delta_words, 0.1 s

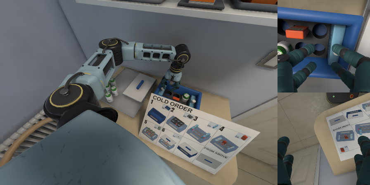R 395 233 -53, 0 100 0, -70 0 72, 112, tips 19 -66 131, 19 66 131, -19 66 131, -19 -66 131. L 191 448 385, 2 100 2, -92 1 40, 27, tips 19 21 131, 19 -22 131, -19 -21 131, -19 21 131. Base. Head 46 53. Camera 621, 0 80 60, 100 0 0

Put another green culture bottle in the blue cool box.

R tipaway 0 L left 68 down 1 away 11 tipleft 1 close 1t500499500i500500501m500501500r500500500 B500500500 E500500
